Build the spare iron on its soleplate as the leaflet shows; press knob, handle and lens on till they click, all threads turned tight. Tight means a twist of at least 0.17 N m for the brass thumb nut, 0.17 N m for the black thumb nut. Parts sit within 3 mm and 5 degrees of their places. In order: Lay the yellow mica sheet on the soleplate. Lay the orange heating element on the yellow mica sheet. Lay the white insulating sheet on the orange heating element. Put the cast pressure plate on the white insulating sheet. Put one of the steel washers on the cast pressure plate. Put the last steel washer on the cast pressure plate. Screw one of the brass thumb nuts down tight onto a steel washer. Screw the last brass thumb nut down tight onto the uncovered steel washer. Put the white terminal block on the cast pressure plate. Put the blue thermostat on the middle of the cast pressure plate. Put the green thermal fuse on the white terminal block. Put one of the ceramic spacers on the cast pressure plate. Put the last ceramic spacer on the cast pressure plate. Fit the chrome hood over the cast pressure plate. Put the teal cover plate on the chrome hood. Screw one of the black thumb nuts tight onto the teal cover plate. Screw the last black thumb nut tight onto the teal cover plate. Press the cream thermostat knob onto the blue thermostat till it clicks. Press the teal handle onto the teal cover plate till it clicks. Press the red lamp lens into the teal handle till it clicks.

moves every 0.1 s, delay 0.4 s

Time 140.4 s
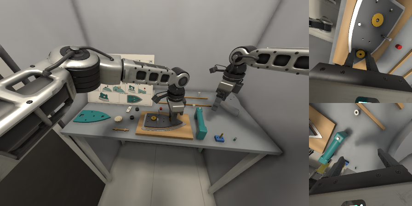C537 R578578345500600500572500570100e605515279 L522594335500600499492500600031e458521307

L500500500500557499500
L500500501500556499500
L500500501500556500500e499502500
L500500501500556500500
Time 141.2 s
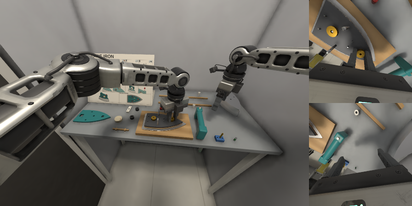C537 R578578345500600500572500570100e605515279 L522593335500600500596500528022e457524308

L501499501500557499500
L501499500500557499500e498502500
L501499500500556499500
L501499500500556499500
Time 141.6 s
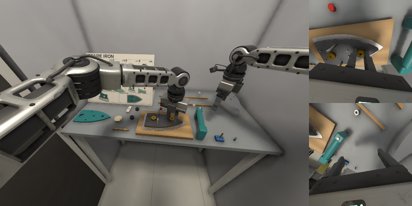C537 R578578345500600500572500570100e605515279 L522594335499600499585501448022e457527308

L501499500499557499500e499501500
L501499500499557500500
L501499500500556500500
L501499499500556499500
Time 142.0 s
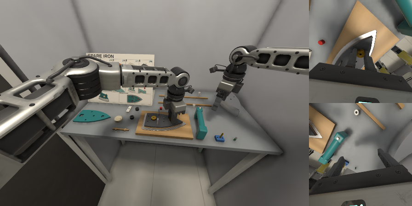C537 R578577345500600500572500570100e605515279 L522593335499600500518500402022e456528308

L501499499500557499500e498500500
L501499499500557500500
L501499499500557500500
L501499500499557499500
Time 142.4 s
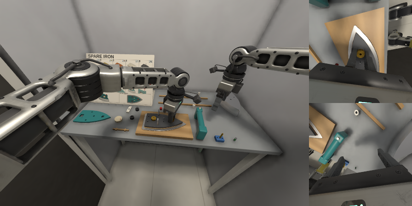C537 R578578345500600500572500570100e605515279 L522594335499600500440499420022e456529308

L500499500499556500500e501500500
L500499500500556500500
L500499500500556499500
L500499500499553499500
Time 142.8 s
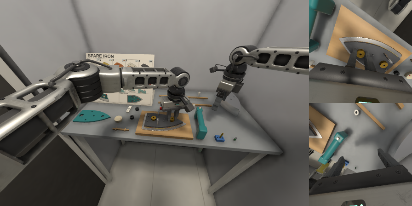C537 R578578345500600500572500570100e605515279 L522593335499600500400499491022e456530308

L500499500500534500500e501499500
hold
L499499500500502500500
hold
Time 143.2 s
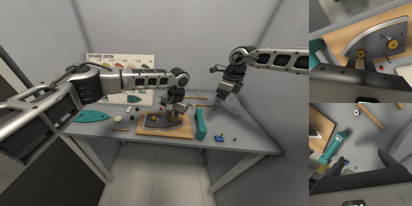C537 R578578345500600500572500570100e605515279 L522594335500600500426500568022e456532309

hold
L500499500500476500509
L500499500500453500500
L500499500500444501500e500496499
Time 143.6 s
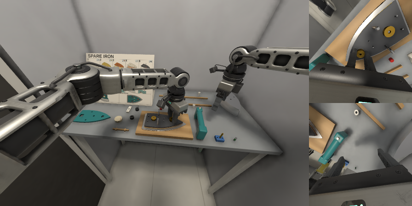C537 R578578345500600500572500570100e605515279 L522594335500600500450500587022e456531308

L500500500500444501500
L500500500500444500500
L500501499500444500500e500497500
L500501500500444501500
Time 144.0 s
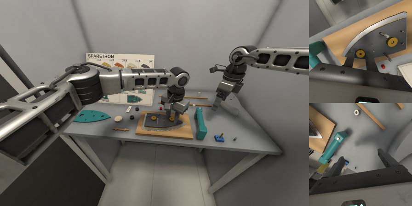C537 R578578345500600500572500570100e605515279 L522593335500600500418500557031e456532309

L500500500500444501500
L500500500501443500500e500496500
L500500500501443500500
L500499500500444500500
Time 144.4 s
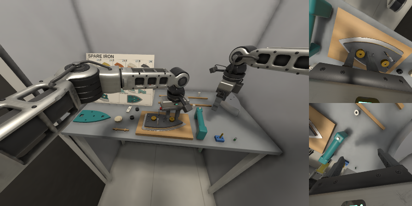C537 R578578345500600500572500570100e605515279 L522594335500600500402500478031e456531308

L500500500500444500500
L499500500500443500500e501495500
L500500499500443500500
L500500500500444500500
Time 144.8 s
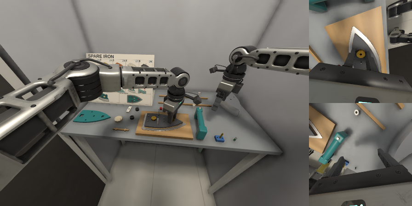C537 R578578345500600500572500570100e605515279 L522593335500600500451500413031e456529308

L500500500500444500500e501498500
L500500501500443500500
L500499500500443500500e503494500
L500500500500444501500
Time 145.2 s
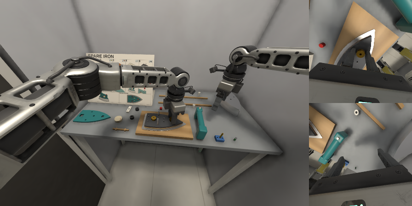C537 R578578345500600500572500570100e605515279 L522593335500600500531500405031e456528308

L500500500500444500500
L500501500500444500500e500496499
L500500500500444500500
L500499500500443500500
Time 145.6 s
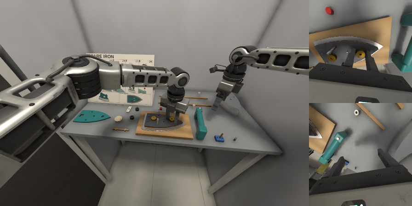C537 R578578345500600500572500570100e605515279 L522593335500600500592500460031e457527308

L500500500500443500500e502493499
L500500500500444501500
L501500500500444501500
L500500500500444500500
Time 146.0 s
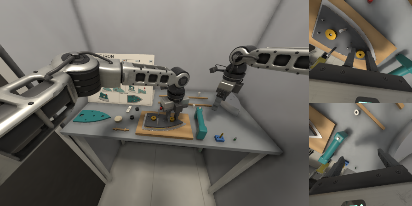C537 R578578345500600500572500570100e605515279 L522593335500600500592500540031e457525308

L500500500501447500500e501494499
L499500500501466500500
L500500500
hold
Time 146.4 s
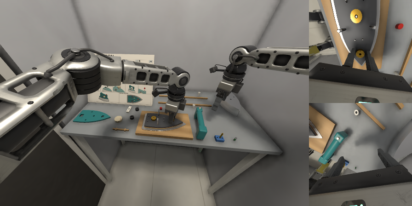C537 R578578345500600500572500570100e605515279 L522593335499600499532501595031e458523307

hold
L500500500499523500488
L500500500499546500500e500505501
L500500500500556500500
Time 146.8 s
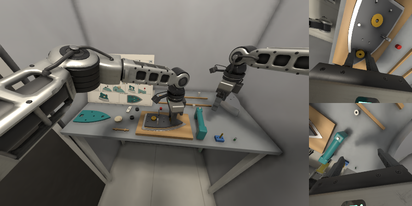C537 R578578345500600500572500570100e605515279 L522594335500600500492500600031e458521307

L500500500500556500500
L500500500500556499500e498503501
L500500500500557499500
L500500501500557500500
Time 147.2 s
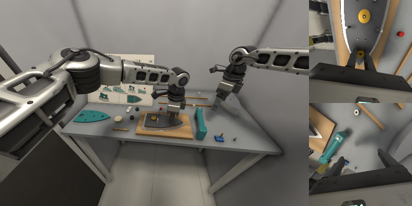C537 R578578345500600500572500570100e605515279 L522593335500600500534501594022e458522307

L500500501500556500500
L500500501500556500500e498503500
L500500501500557500500
L500500500500557500500
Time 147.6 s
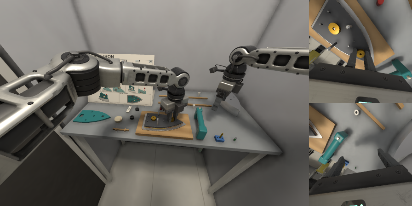C537 R578578345500600500572500570100e605515279 L522593335500600500593500538022e457524308

L500500500499556500500e500502500
L500500500499556500500
L500500500500557499500
L500500500500557499500e499504501
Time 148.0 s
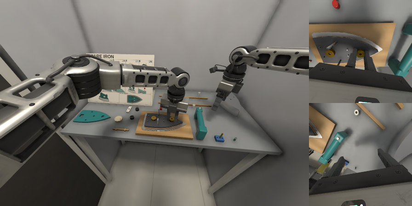C537 R578578345500600500572500570100e605515279 L522594335500600500590500457022e457526308

L500500500500557500500
L501500500500556500500e502500500
L500500500499556500500
L500500500499557500500
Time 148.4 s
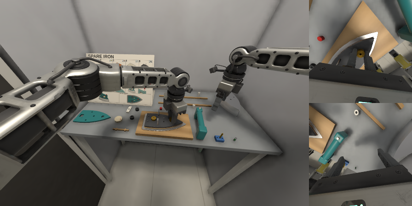C537 R578578345500600500572500570100e605515279 L522594335500600500528500404022e456528308

L500500500499557500500
L500500500500556499500e501501501
L500500500500556499500
L500499500500557500500
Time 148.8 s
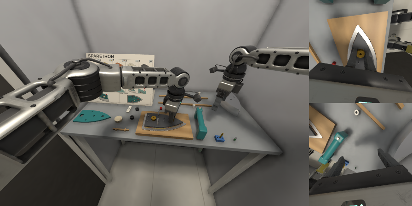C537 R578578345500600500572500570100e605515279 L522593335500600500448500415022e456529308

L500499500500557500500e500501500
L500499500500556500500
L500499500499556500500
L500499500499557500500e501502500
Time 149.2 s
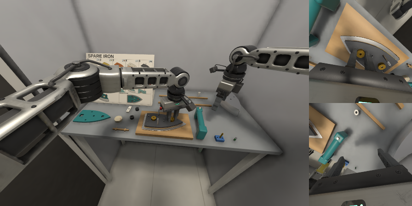C537 R578578345500600500572500570100e605515279 L522593335500600500402500481022e456530308

L500499500500553499500
L500499500500533499500
L500499500500512500500
L500499500500502500500
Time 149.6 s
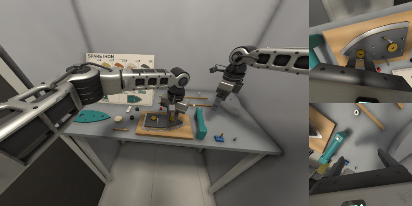C537 R578578345500600500572500570100e605515279 L522594335499600500420500560022e456532308

hold
hold
hold
hold
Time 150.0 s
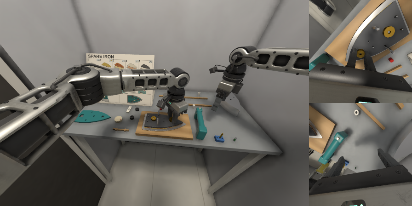C537 R578578345500600500572500570100e605515279 L522594335500600500450500587022e456532309

L500498500
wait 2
L500498500500477500509e501496500
L500498500500454500500
L500498500500445500500
L499501500500444501500e499497499
L500501500500443501500
L500500500500443500500
L500500499500444500500e500497500
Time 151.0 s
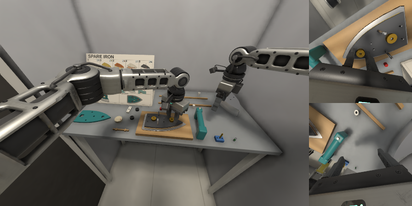C537 R578578345500600500572500570100e605515279 L523593335500600500425500566031e456532309

L499501500500444500500
L500500500500444501500
L500500500500443501500e500497499
L500500500500443500500
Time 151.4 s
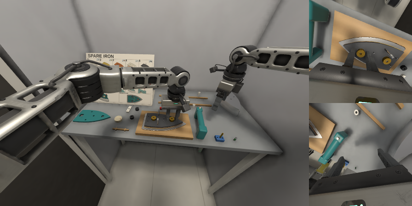C537 R578577345500600500572500570100e605515279 L522593335500600500401500488031e456530309

L500500500500444500500
L500500500500444500500e502495500
L500500500500444501500
L500500500500444501500
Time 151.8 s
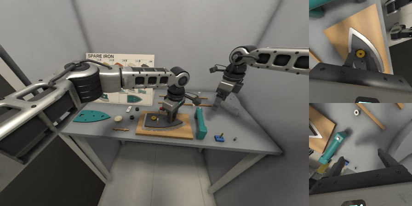C537 R578578345500600500572500570100e605515279 L522593335500600500442499419031e456529308

L500500500500443500500e501497500
L500500500501443500500
L500499500501444500500
L500500500500444500500e500494499
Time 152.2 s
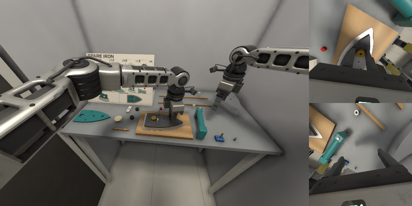C537 R578578345500600500572500570100e605515279 L522593335500600500521500402031e456528308

L500500500500444500500
L500500500500444500500
L500500500500443500500
L500500500500443500500e501494499
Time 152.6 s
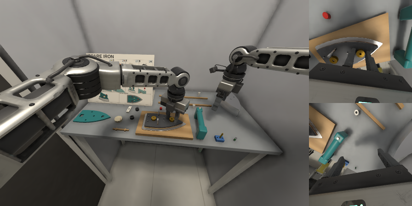C537 R578578345500600500572500570100e605515279 L522593335500600500586500450031e456527308

L500500500500444500500
L500500500500444500500
L500500500500444500500e503494499
L500500500500444501500
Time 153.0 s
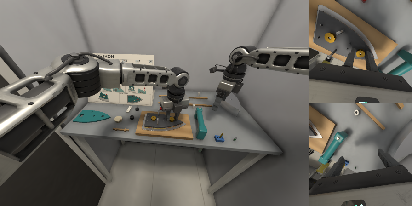C537 R578578345500600500572500570100e605515279 L522593335500600500595500530031e457525308

L500500500500447501500
L500500500500466500500
hold
hold
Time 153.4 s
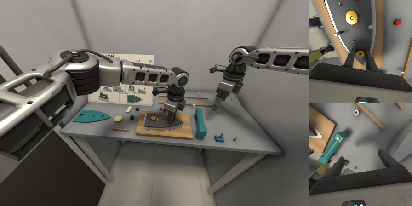C537 R578578345500600500572500570100e605515279 L522593335500600500542500591031e458523307

hold
L500500500500500500500
L500500500500504500488
L500500500500523500500e501499500
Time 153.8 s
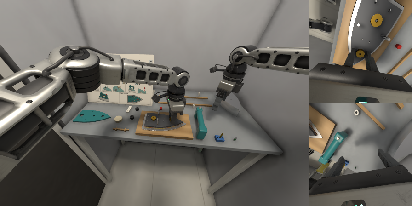C537 R578578345500600500572500570100e605515279 L522593335500600500492500600031e458521307

L500500500500544500500
L500500500500554500500
L500500500500556499500
L500500500500556499500e498503501
L500500500500556500500
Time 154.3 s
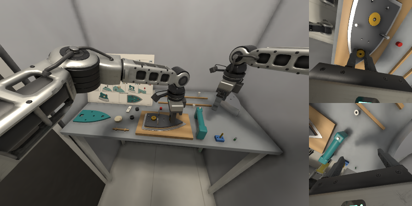C537 R578578345500600500572500570100e605515279 L522593335500600500506500600022e458522307

L500500500500557500500
L500500500499557500500
L500500500499556500500e500502500
L500500500500556500500
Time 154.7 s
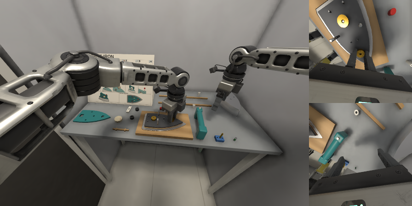C537 R578578345500600500572500570100e605515279 L522593335500600500577500564022e457524308

L500500500500556500500
L500500500500556500500
L500499500500557500500e499501500
L500499500499557499500
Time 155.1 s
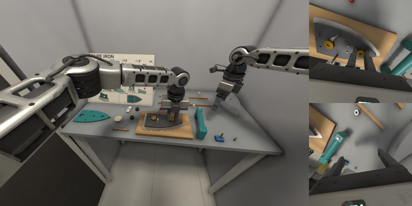C537 R578578345500600500572500570100e605515279 L522593335500600500599500486022e457526308

L500499500499556500500
L500499500500556500500e499502500
L500499500500556499500
L500499500500556499500
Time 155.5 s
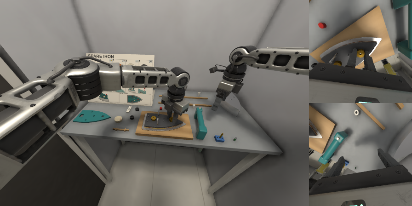C537 R578578345500600500572500570100e605515279 L522593335499600500556501417022e457528308

L500499500500557500500e500501500
L500499500500557500500
L500499500500556500500
L500499500500556500500e500501500
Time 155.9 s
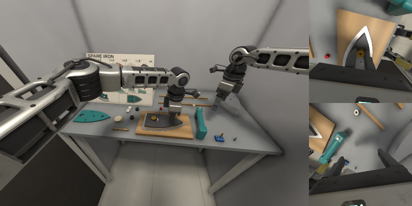C537 R578578345500600500572500570100e605515279 L522593335500600500477500403022e456529308

L500499500500557500500
L500499500499557500500
L500499500499556500500e501501500
L500499500500556499500
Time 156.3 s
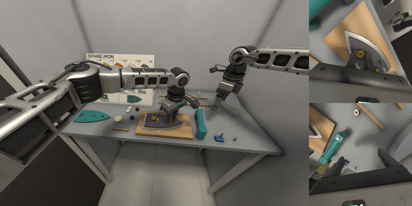C537 R578578345500600500572500570100e605515279 L522593335500600500413500451022e456531308

L500499500500556499500
Re499500500 L500499500500553500500e500500500
L500499500500534500500
hold
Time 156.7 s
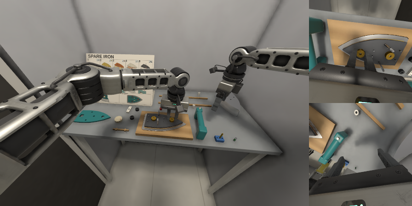C537 R578578345500600500572500570100e605515279 L522594335499600500405499532022e456532308

hold
hold
L500499500500477500510
L500499500500454500500e501497500
